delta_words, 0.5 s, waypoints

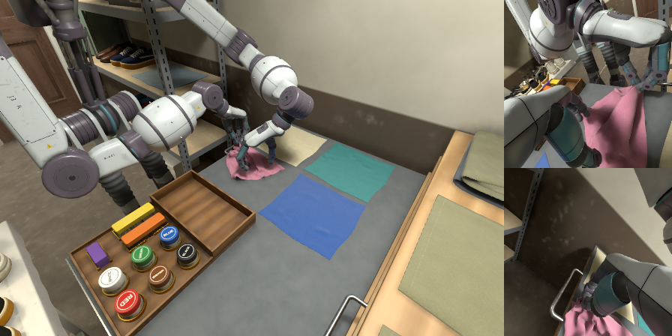R -67 553 849, 12 99 -12, 67 1 74, 0, tips 21 49 154, 30 65 155, 6 62 155. L 11 550 692, 0 100 -1, 97 0 23, 73, tips 21 -10 153, 30 -103 155, 6 -104 155. Base. Camera 606, -1 64 77, 100 2 0

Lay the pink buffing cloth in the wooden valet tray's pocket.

R right 0 open 1t502521493i499486494m501492496 L left 1 down 5 away 1 tipaway 0 close 1t500499500i500499500 B500500500
